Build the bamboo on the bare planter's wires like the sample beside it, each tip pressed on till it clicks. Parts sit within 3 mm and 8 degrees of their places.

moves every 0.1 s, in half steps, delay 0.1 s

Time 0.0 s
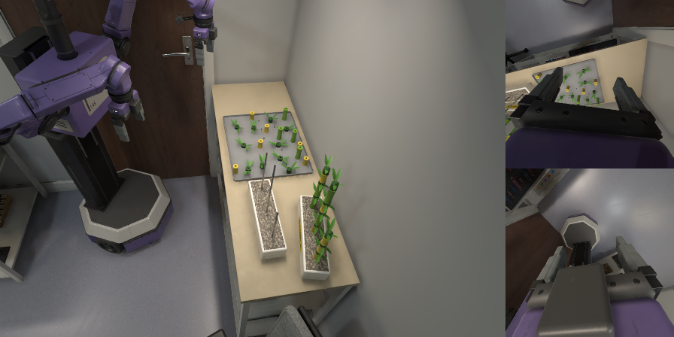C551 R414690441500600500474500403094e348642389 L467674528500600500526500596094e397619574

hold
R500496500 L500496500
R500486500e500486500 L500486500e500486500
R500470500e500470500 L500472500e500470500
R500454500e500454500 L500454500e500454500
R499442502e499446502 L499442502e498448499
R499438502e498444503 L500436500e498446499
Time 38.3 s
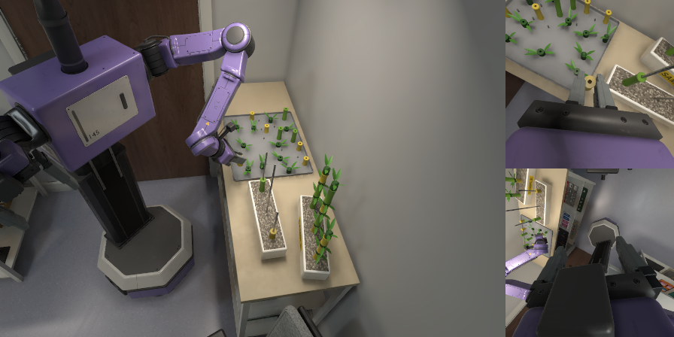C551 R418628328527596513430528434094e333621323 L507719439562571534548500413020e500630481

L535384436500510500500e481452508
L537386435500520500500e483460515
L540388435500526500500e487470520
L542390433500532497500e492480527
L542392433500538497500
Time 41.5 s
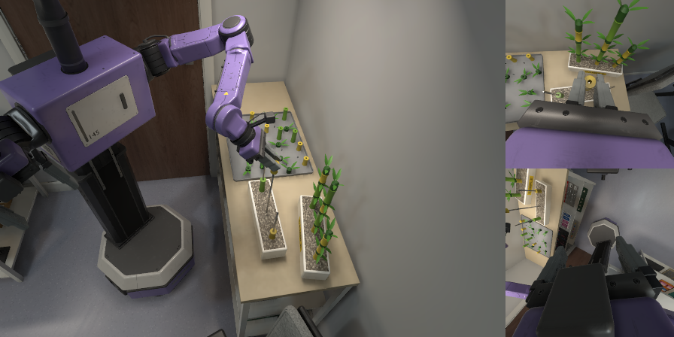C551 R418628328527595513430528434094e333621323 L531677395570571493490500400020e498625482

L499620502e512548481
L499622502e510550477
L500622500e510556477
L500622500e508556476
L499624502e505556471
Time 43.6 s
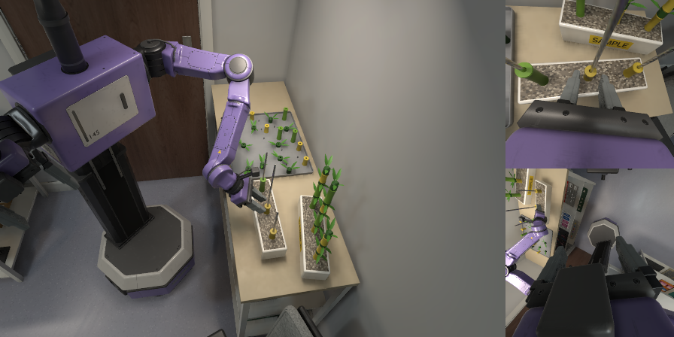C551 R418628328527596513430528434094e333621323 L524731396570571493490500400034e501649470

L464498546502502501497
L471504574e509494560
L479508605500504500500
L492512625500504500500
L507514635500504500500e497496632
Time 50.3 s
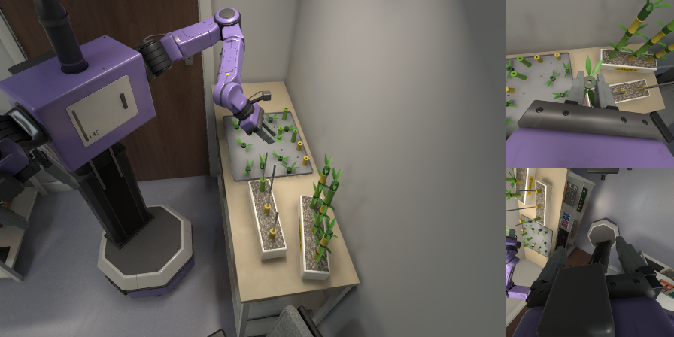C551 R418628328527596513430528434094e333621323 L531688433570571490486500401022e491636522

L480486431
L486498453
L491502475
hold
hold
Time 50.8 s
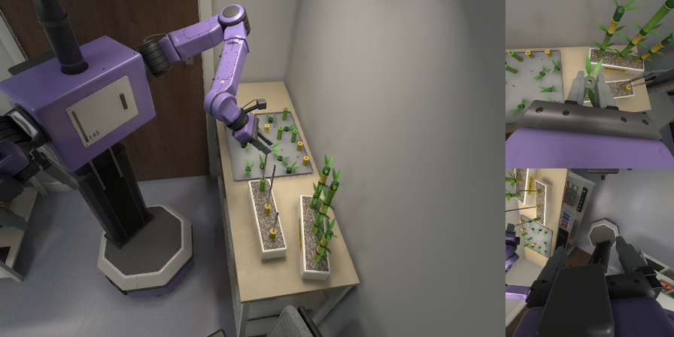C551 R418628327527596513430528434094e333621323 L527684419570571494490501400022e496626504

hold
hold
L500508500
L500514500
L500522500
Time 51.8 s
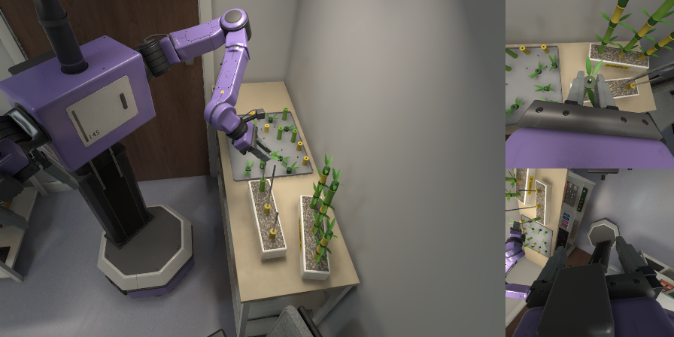C551 R418628328527595513430528434094e333621323 L527694419570571493490501400022e497629502

L500608500
L500606500e515542474
L500590500
L499574502
L499552502
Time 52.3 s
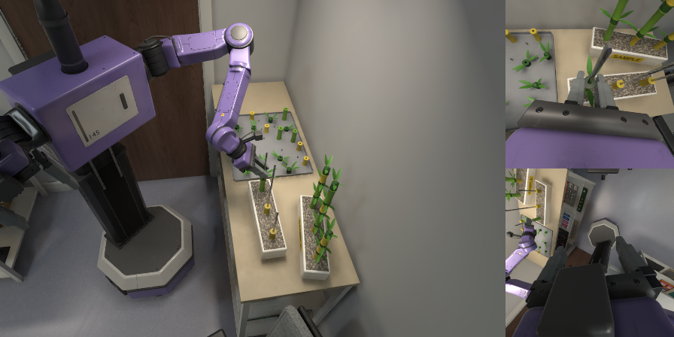C551 R418628328527596513430528434094e333621323 L527716419570571493490501400022e501637496

L497536500499500502519
hold
hold
hold
L500500500
hold
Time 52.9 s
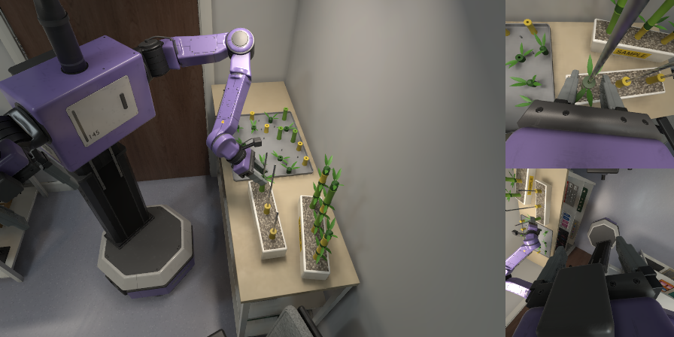C551 R418628328527596513430528434094e333621323 L527722419570571493490500400041e501640494

hold
L489498501
L475498503
L455496508
L448496515e499504504
L456498527
L476500537
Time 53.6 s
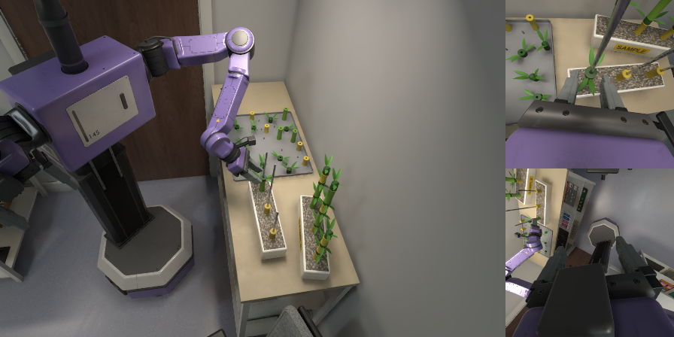C551 R418628328527596513430528434094e333621323 L521721420570571493490500401041e501640494

L493500545
L502500547
L504500544
L503500535
L503500522
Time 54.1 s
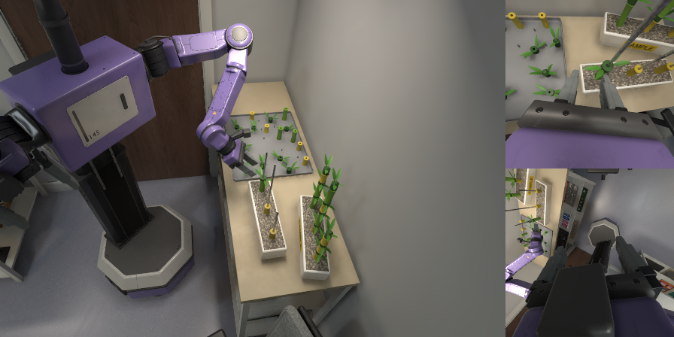C551 R418628328527596513430528434094e333621323 L518721429570571493490500400041e500641503

hold
hold
hold
L502500501
L505498504501500498500
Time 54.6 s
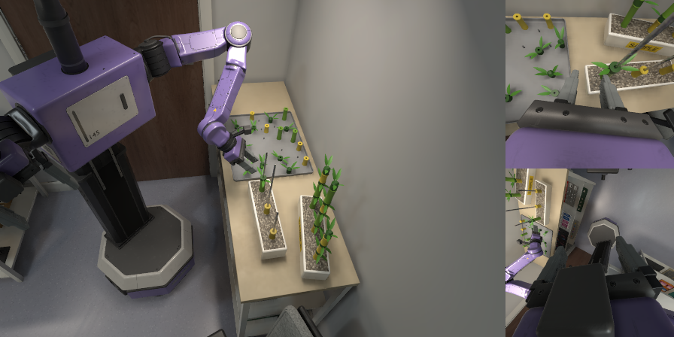C551 R418628328527596513430528434094e333621323 L519721432570571493490500400041e499641506

hold
hold
hold
hold
L488498499
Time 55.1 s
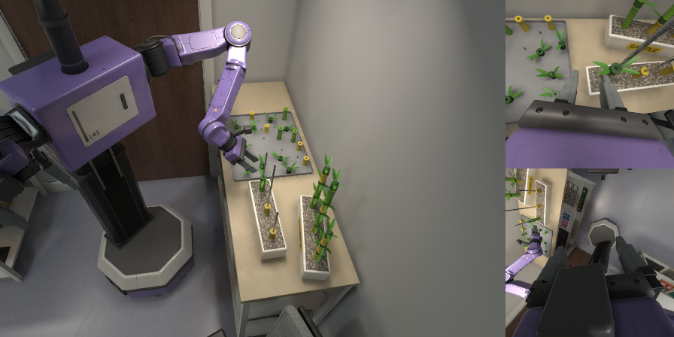C551 R418628328527596513430528434094e333621323 L519721432570571493490500400041e499641507

L477496500
L470494500498500499500
L469496504498498499500
L472508516500492500500e502512497
L482520537500484500500e501516506
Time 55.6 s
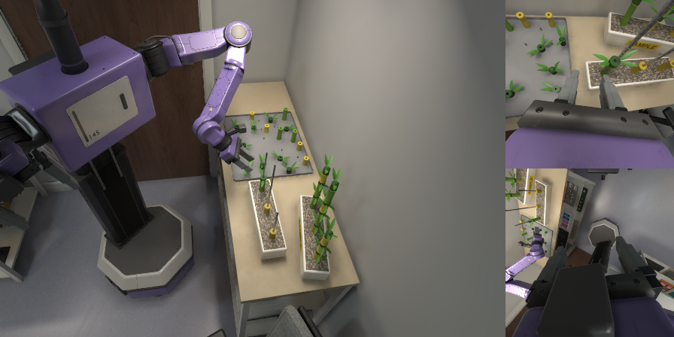C551 R418628328527596513430528434094e333621323 L514720432571570493491500400041e499640505

L501532564500478500500e494518528
L524534590500474500500e480522558
L545530606500474500500e465524587
L557520613500474500500e452524604
L563512615500476500500e438532609
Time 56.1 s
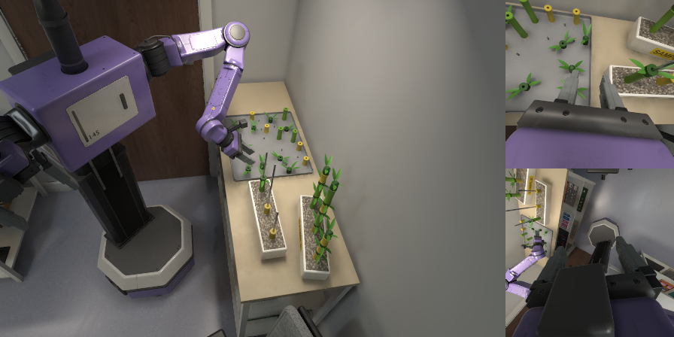C551 R418628327527595513430528434094e333621323 L518727448571570505507500400041e496645514

L565510616500478500500e428536609
L567508616500480500500
L567508616500480500500
L567510616500480500500
L566510614500480500500
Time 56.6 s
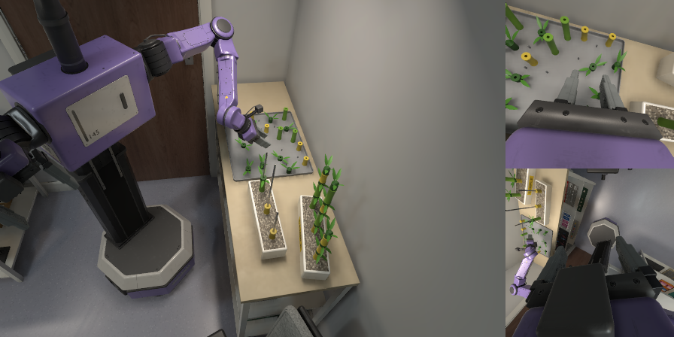C551 R418628328527595513430528434094e333621323 L532729473569571516523500403041e481652537

L567512613501482498500
L565514609501482498500
L558518598501482498500
L549518584500484500500
L535518560500488500500
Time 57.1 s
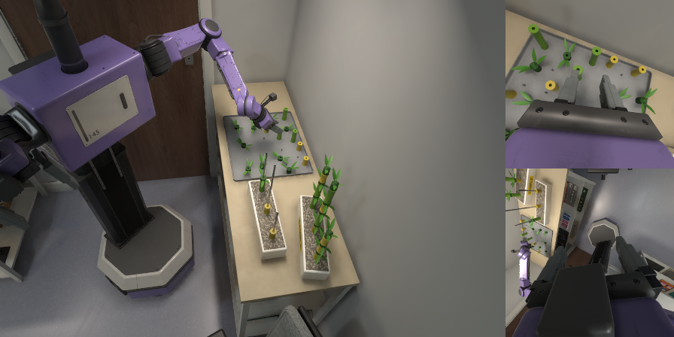C551 R418628328527595513430528434094e333621323 L546732496566571526536500407041e468659546

L522516540500492500500
L510510520
hold
hold
L500500500
hold
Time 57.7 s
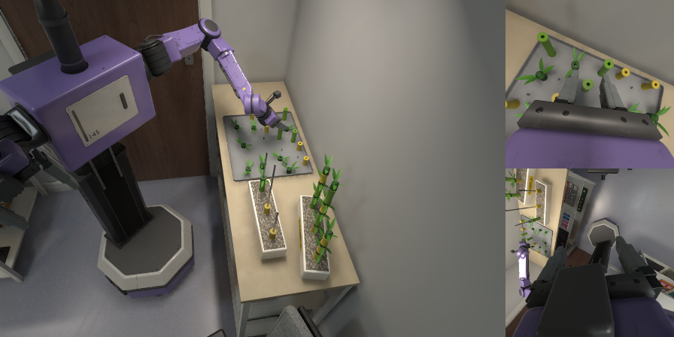C551 R418628328527596513430528434094e333621323 L550735503565571529541500409041e467659546

L500502500
L500510500
L500522500
L500534500
L500542500
L500540500
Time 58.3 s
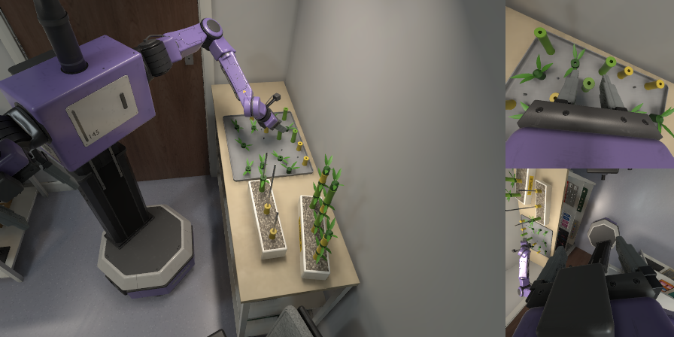C551 R418628328527596513430528434094e333621323 L550739503565571529541500409041e469658545

L500534500
L500520500
hold
hold
L498500499500500500476
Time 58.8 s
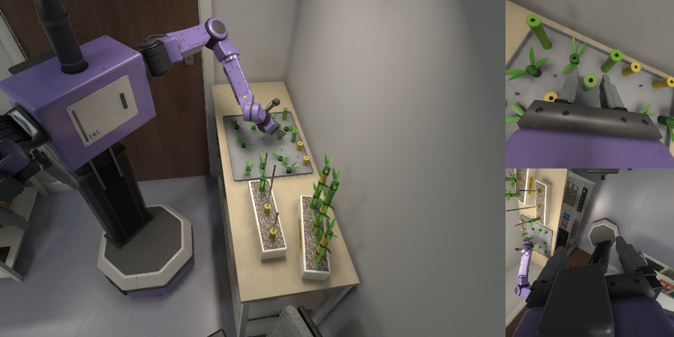C551 R418628328527596513430528434094e333621323 L550744503565571529541500409041e474656542

hold
hold
L500500500
hold
L500500500500500500496
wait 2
L500488500500500500504
L500478500
L498468496
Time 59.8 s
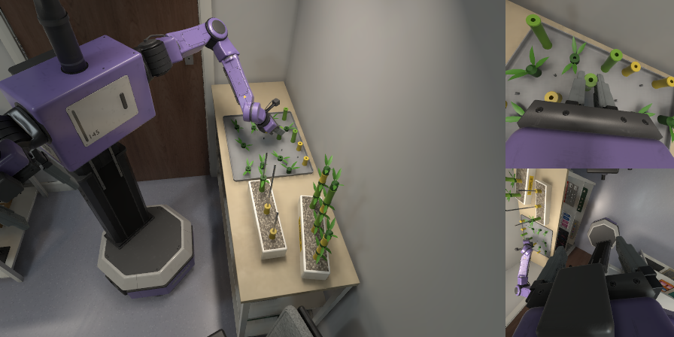C551 R418628328527596513430528434094e333621323 L550744503565571529541500409020e474656542

L497464490500504500500
L494454472500510500500
L490442454500516500500
L484428432500520500500
L481420417500524500500
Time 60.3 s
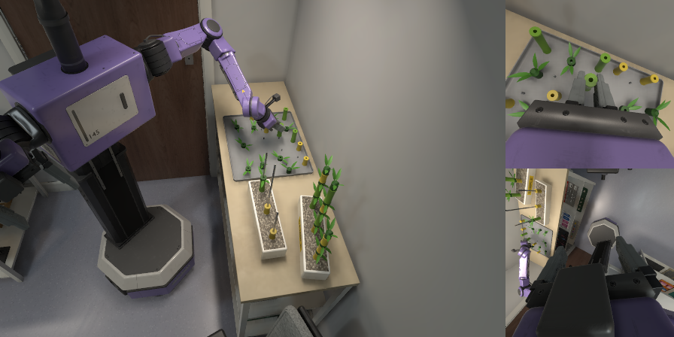C551 R418628328527596513430528434094e333621323 L549735499566571526536500407020e469658546

L477416409500524500500
L477414406500526500500
L478414404500526500500
L478414404500526500500
L475414405500526500500
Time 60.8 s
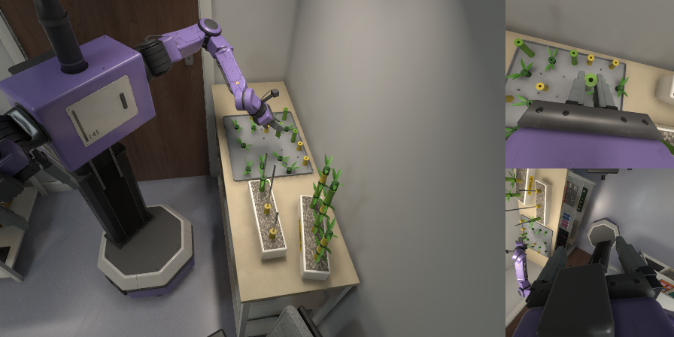C551 R418628328527596513430528434094e333621323 L545717480569571513519500402020e469658545

L474414406500526500500
L471412407500524500500
L471412407500522500500
L470414405500518500500
L471416404500512500500
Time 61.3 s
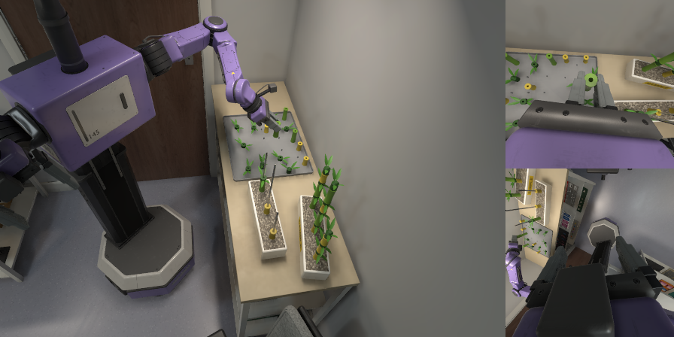C551 R418628328527596513430528434094e333621323 L539698460571571500500500400020e477652540

L472420400500508500500
L471424397500506500500
L471430391
L471438391498504499500
L473454398500504500500
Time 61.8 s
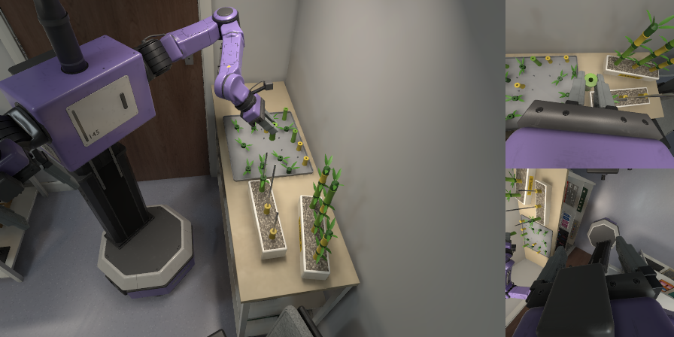C551 R418628328527596513430528434094e333621323 L532681438571571496494500400020e489636524

L477470409500506500500
L483488431
L487500452497504500500
hold
L497502490
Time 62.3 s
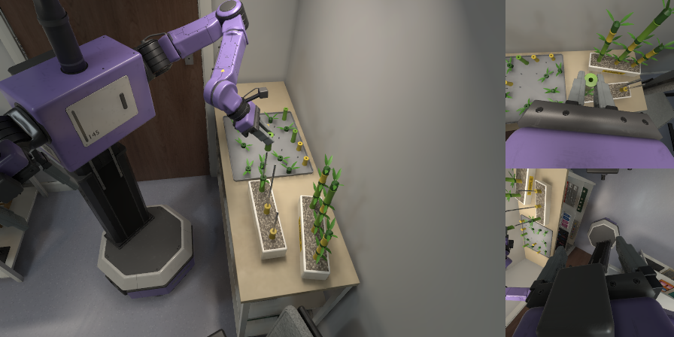C551 R418628327527596513430528434094e333621323 L527675420571571494491501400020e494623506

L498500499500502500500
hold
hold
L500508500
L502516501e504512501
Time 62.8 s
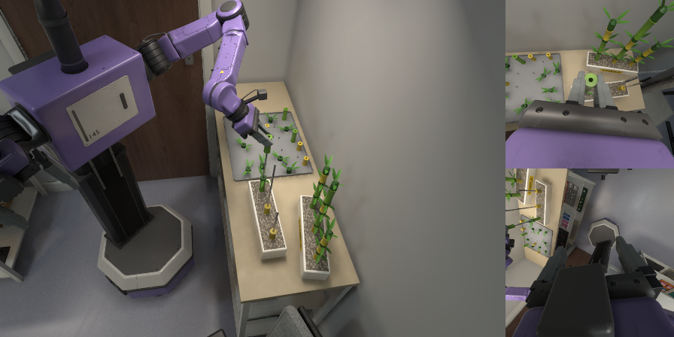C551 R418628328527596513430528434094e333621323 L527675419570571493490500401020e494623505

L502528501e507516498
L502538501e508518496
L500564500e511524489
L500588500
L499606502
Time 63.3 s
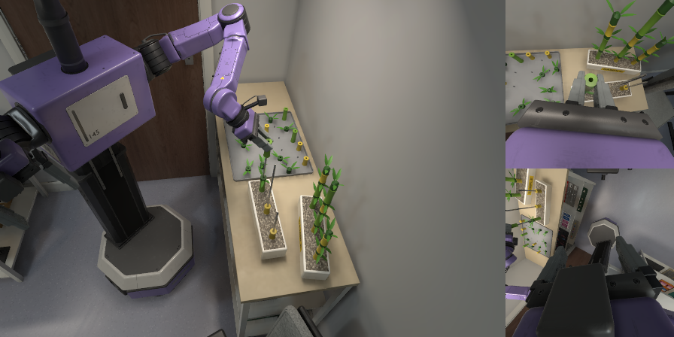C551 R418628328527596513430528434094e333621323 L527682419570571493490500401020e496626505

L499614502
L499604502500500500500e516534477
L500588500e514534475
L498564499e511528483
L499542502500500500516
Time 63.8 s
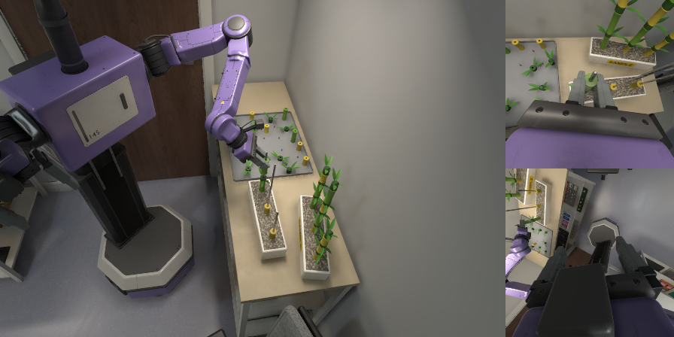C551 R418628328527596513430528434094e333621323 L527704419571571493490500400020e499633499

L499522502
hold
hold
hold
hold
L487496500
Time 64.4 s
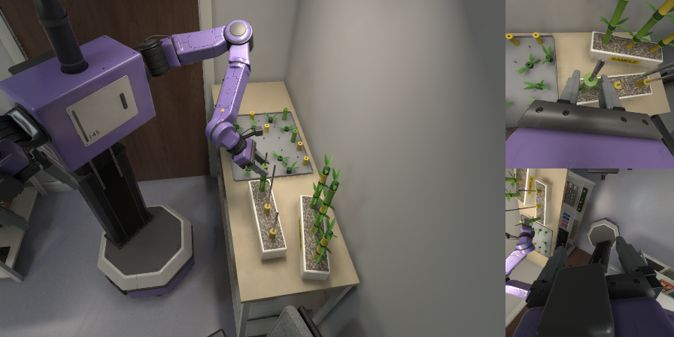C551 R418628328527596513430528434094e333621323 L527710419571571493490500400036e500636498

L473492502
L452486503
L439484506500500500495
L445486505
L459490507500496500500
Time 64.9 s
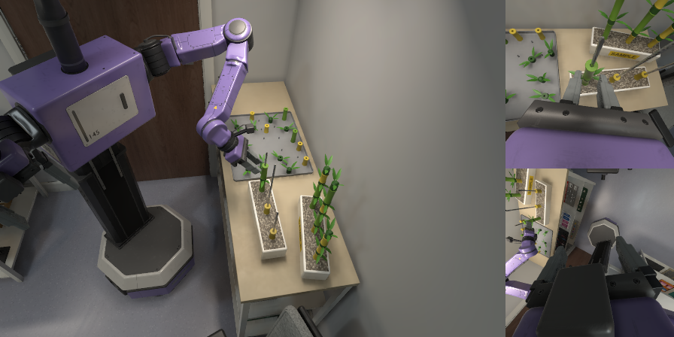C551 R418628328527596513430528434094e333621323 L519708420571571493490500401031e500634497

L471494511500488500500
L472496519500480500500e502494481
L469496534500470500500
L462498549502462501500
L461500561502456501500
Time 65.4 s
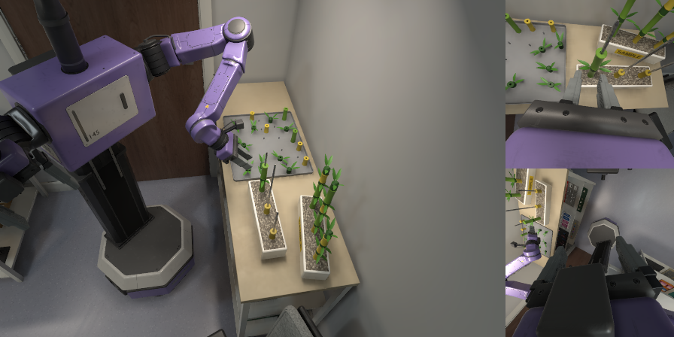C551 R418628328527596513430528434094e333621323 L512706424571571502503500400031e500632494

L463504570503454500500
L468508577501452498500
L473510583500452500500e491478498
L481512589500452500500e493488515
L488516594502452501500e495496529
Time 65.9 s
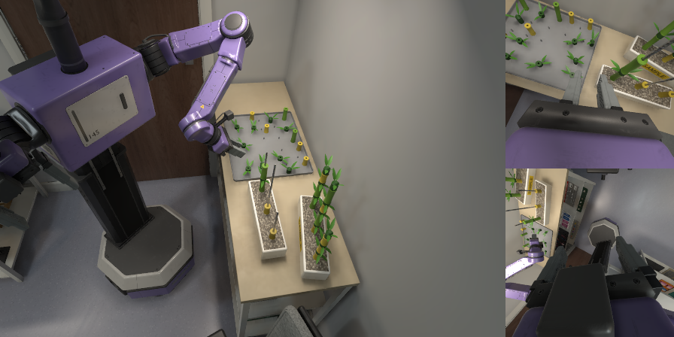C551 R418628327527595513430528434094e333621323 L505708439566571525536500407031e498626491

L498522600502452501500e493500538
L506528603502452501500e494510554
L513532607500452500500e493518565
L518536610500452500500e489526573
L523542611500452500500e486532577
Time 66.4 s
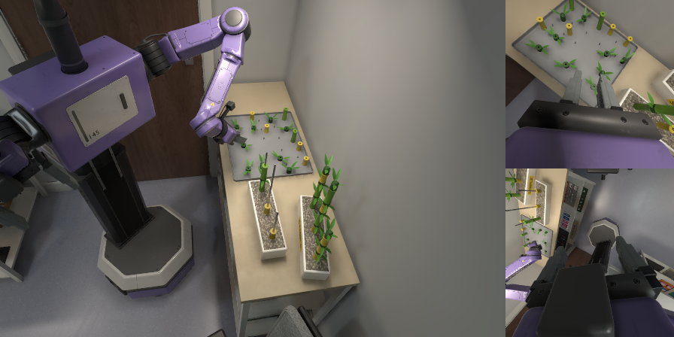C551 R418628327527595513430528434094e333621323 L505713461553571546566500425031e497627500

L524546612502452501500e481540579
L525550611502452501500e478544577
L527550609501452498500e475546574
L525554608501452498500e473546568
L525556605501452498500e472546562
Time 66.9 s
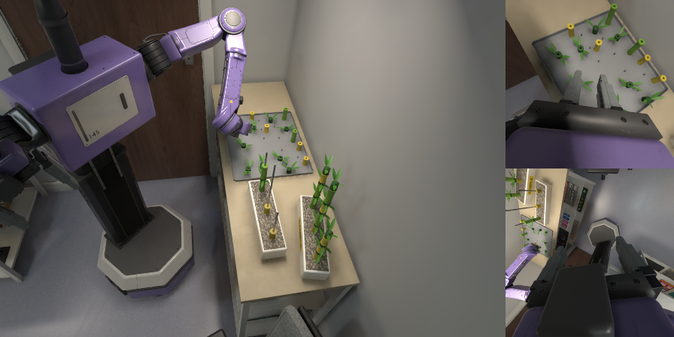C551 R418628328527595513430528434094e333621323 L511723485533571562588500453031e493635518

L523556604500452500500
L523556601500454500500
L522558598500454500500
L522558593500456500500
L519552580501460498500
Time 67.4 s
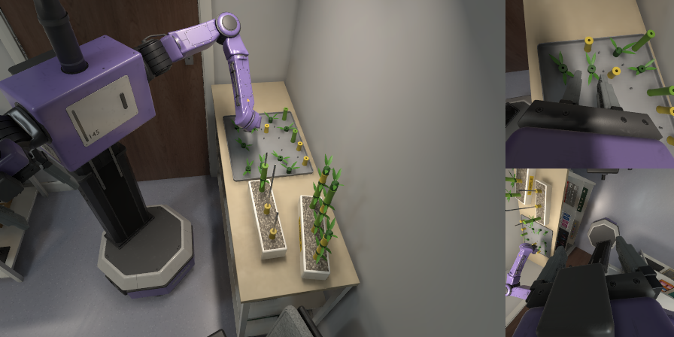C551 R418628328527595513430528434094e333621323 L516736507509571570599500487031e487644529

L515544562500466500500
L511532541500474500500
L506520525500482500500
L501510511
L500504503
